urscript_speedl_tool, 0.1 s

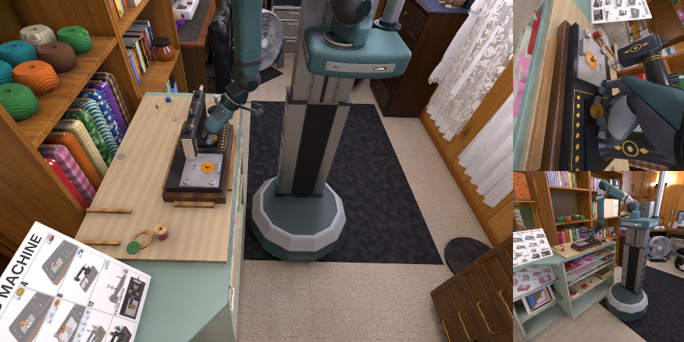R -136 650 712, -27 94 23, -66 -1 -75, 5, tips 6 33 107, 28 61 109, 6 45 70. Base. Camera 1606, 2 75 66, 100 -2 0

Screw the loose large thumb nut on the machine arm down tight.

speedl(in_tool([0.000, 0.000, 0.000, 0.00, 0.00, 0.00]), a=5)
rq_move(255)
set_thumb([0.016, -0.001, -0.001])
set_index([0.000, 0.000, 0.000])
set_middle([0.000, 0.000, 0.000])
set_base([0.000, 0.000, 0.00])
